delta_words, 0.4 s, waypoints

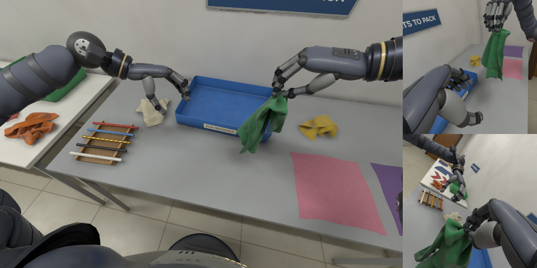R 180 233 297, -40 89 21, -79 -45 41, 0, tips 15 44 122, 22 57 125, 4 56 124, -13 53 121, -28 55 109. L -74 303 343, 43 85 -32, -83 23 -51, 59, tips 15 -10 124, 21 -83 125, 4 -83 125, -13 -84 122, -28 -86 109. Base. Head 10 52. Camera 642, 0 79 61, 100 0 0

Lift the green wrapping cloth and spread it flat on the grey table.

R up 6 tipaway 1 cw 1 tipleft 2t502511495i499492497m500499500r500501500l500500500 L left 4 down 35 tipnear 11 ccw 10 tipright 5 open 1t500500500i500500500m500500500r500500500l500500500 B500500500 E500500
